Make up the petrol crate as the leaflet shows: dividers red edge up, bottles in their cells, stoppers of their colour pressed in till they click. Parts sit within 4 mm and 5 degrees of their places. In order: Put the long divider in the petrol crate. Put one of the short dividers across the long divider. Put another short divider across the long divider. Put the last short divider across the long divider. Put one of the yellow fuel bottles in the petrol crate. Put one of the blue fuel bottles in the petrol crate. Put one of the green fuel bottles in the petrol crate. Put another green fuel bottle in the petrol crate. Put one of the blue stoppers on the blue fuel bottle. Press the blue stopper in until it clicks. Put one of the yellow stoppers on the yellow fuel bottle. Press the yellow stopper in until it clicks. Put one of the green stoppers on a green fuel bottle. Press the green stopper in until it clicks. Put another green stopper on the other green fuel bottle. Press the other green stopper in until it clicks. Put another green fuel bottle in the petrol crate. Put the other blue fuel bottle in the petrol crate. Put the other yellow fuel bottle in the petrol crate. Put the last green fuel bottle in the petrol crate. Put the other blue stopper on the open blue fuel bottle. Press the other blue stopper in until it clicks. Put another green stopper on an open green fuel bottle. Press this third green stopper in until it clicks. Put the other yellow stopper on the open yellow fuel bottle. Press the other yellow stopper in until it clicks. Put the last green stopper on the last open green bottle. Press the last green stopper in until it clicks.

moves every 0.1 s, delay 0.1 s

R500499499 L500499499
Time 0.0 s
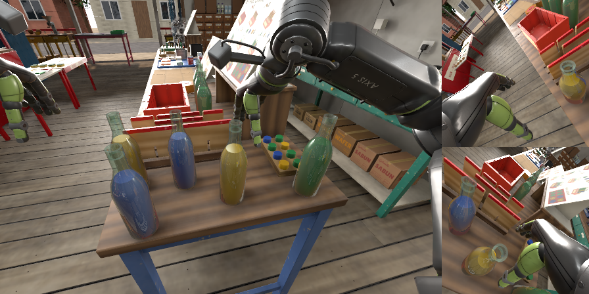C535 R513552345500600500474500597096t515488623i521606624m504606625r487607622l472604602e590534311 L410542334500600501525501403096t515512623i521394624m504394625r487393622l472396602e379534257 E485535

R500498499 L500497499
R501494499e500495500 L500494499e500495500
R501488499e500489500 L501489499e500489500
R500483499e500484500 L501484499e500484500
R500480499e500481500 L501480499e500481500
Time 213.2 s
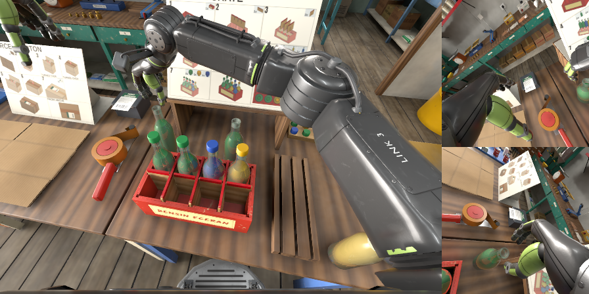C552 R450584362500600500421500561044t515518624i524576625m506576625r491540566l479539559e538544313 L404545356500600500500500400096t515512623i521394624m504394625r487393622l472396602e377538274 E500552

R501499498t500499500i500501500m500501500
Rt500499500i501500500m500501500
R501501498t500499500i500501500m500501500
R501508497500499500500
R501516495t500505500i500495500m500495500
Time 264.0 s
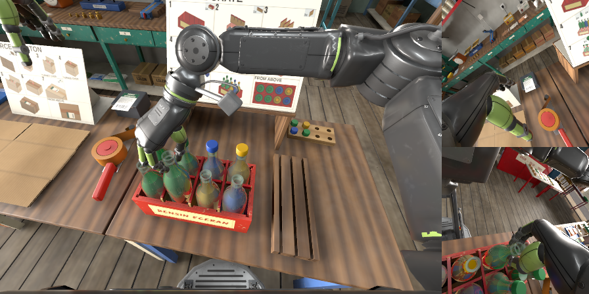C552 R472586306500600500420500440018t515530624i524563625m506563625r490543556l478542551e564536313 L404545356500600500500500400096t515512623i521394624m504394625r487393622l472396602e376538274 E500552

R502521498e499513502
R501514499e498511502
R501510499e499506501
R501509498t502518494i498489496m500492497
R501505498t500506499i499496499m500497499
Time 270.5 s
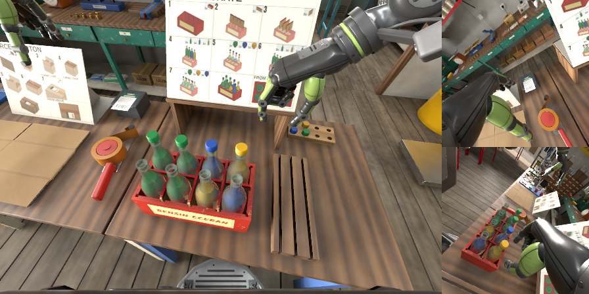C552 R531564317491599490402493520025t515519624i515575625m506543574r490540566l479539559e621533275 L404545356500600500500500400096t515512623i521394624m504394625r487393622l472396602e376538274 E500552

R540531511498512499500
R539532513498512500500
R539532515499512500500
R538533517499512500500
R535533519499511500500
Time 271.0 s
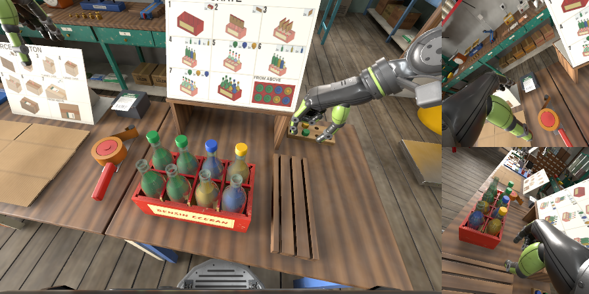C552 R553582325489599489409494541025t515519624i515575625m506543574r490540566l479539559e628544263 L404545357500600500500500400096t515512623i521394624m504394625r487393622l472396602e376538274 E500552

R534534522498511500500
R531533525498512500500
R527532529499512499500e497503508
R524531532499512499500
R519529536499512500500
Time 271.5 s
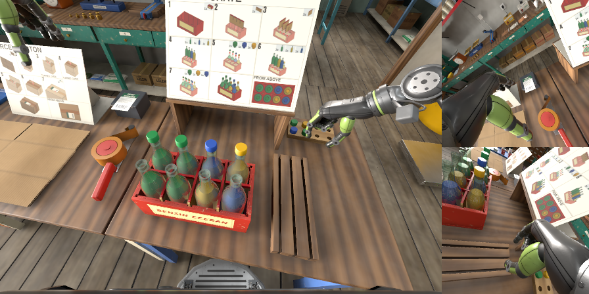C552 R569601339486598488421496561025t515519624i515575625m506543574r490540566l479539559e627547265 L404545357500600500500500400096t515512623i521394624m504394625r487393622l472396602e376538274 E500552

R514529539499511500500
R508527542499512500500
R504525544499512500500e480507535
R502524546499512500500
R501523547499512499500
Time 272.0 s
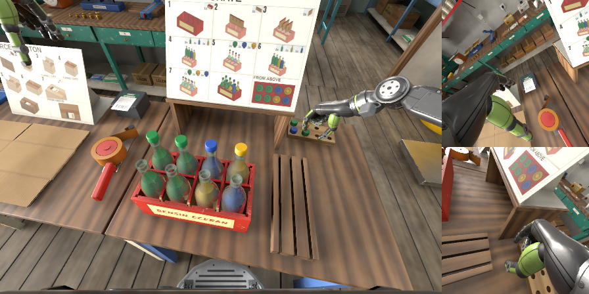C552 R575617362483598488436498577025t515519624i515575625m506543574r490540566l479539559e618552282 L404545356500600500500500400096t515512623i521394624m504394625r487393622l472396602e376538274 E500552

R501522544499511499500
R501520542500510500500
R500516534501507500500
R499511523
R499504512501501500500
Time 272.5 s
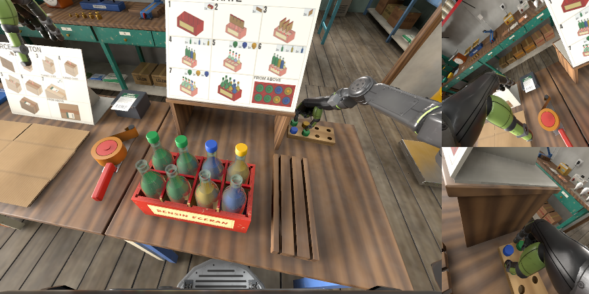C552 R576629384481598489450500586025t515519624i515575625m506543574r490540566l479539559e602562297 L404545356500600500500500400096t515512623i521394624m504394625r487393622l472396602e376538273 E500552

hold
R500498499
hold
hold
hold
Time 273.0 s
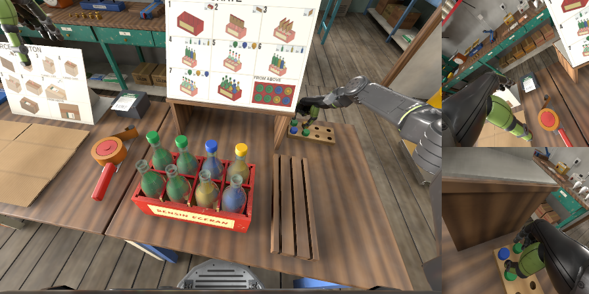C552 R576629386481598490450499587025t515519624i515575625m506543574r490540566l479539559e600563299 L404545356500600500500500400096t515512623i521394624m504394625r487393622l472396602e376538274 E500552

R499499499
R498499499
hold
hold
hold
R497509496499500500500t500502500i500498500
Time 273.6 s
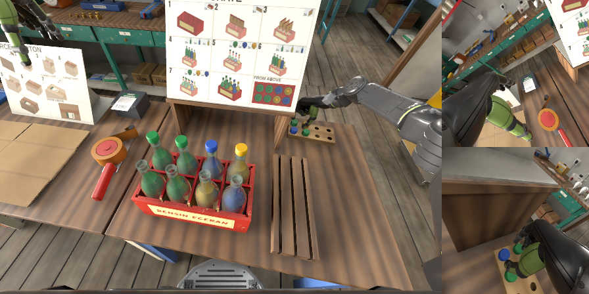C552 R576630386481598490450499587025t515519624i515575625m506543574r490540566l479539559e600563299 L404545356500600500500500400096t515512623i521394624m504394625r487393622l472396602e376538274 E500552

R495519493t500507499i501494499m500500498r500500498l500500499e495507503
R495522494t500505500i500496500m500501500r499500500l500499500
R498518496i500497500m500500501r500500501
R499511497t499502501i499498501r500500501l500500501
Ri500497500
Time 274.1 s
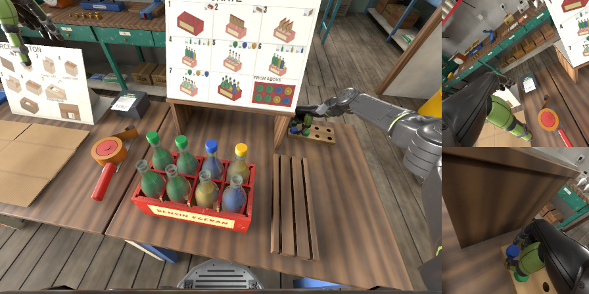C552 R574639384481597489450500587018t515524624i515570625m506543574r490540566l479539559e598567299 L404545356500600500500500400096t515512623i521394624m504394625r487393622l472396602e376538274 E500552

Rt500503500i500496500
Rt500505500i500495500
Rt500505500
Rt500501500i500499500
Rt501505498i501494498m500500499r500500499l500500499
Rt501510497i501489497m500500497r500500497l500500497
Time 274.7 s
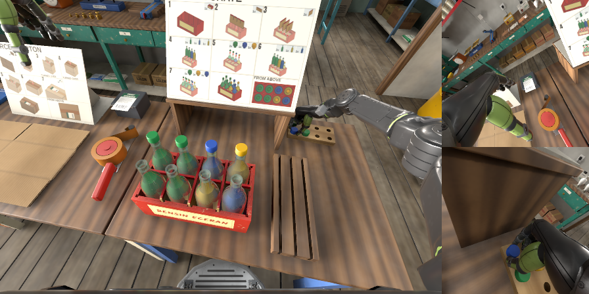C552 R574639384481598489450500587013t515527625i515567626m506543574r490540566l479539560e598567299 L404545356500600500500500400096t515512623i521394624m504394625r487393622l472396602e376538274 E500552

Rt501513496i501487496l501500497
Rt501512497m500500497r500500497
R500497498t501512497i502487497m500500497r500500497l501501498
R500488498m500500497r500500497l501500498
R501478497m500500497r500500497l500500498
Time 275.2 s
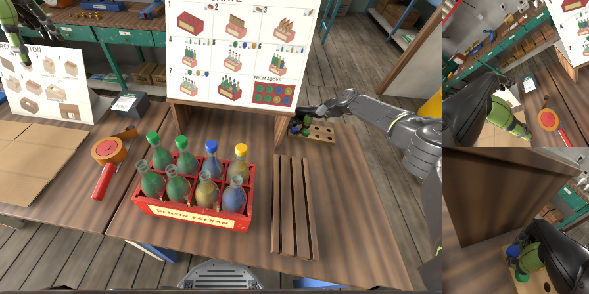C552 R574638384481598489450500587012t515528624i515566625m507544569r490540561l479540555e599566298 L404545356500600500500500400096t515512623i521394624m504394625r487393622l472396602e376538273 E500552

R503473488500498500500m500500497r500500497l500500498
R507473476500495500500
R511474463500491500500m500500497r500501497l500501498
R514477454500487500500e532485470
R515480451500485501500m500500497l500501498e528487470
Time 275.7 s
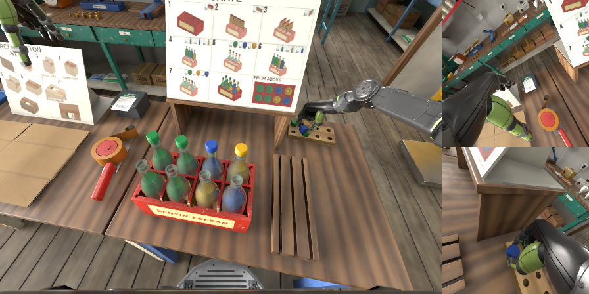C552 R578624370483598487440500580012t515528624i515566625m507544565r490541557l479540552e614556286 L404545356500600500500500400096t515512623i521394624m504394625r487393622l472396602e376538274 E500552

R515481450499484501500
R511481449499484500500m500501498r499501499l500501499
R505481449499485500500
R496478451499485501500
R486476453499484501500t500512497r500502499
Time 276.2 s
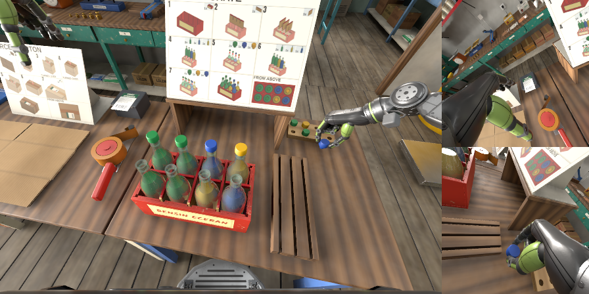C552 R582614343487598483420500560012t515528624i515566625m507545563r490541556l478542551e626552267 L404545356500600500500500400096t515512623i521394624m504394625r487393622l472396602e375538274 E500552

R476475459499484500500
R468475463499484500500e503491491 Le501500502
R462474468500484500500
R458474472499484501500
R456476477499485501500
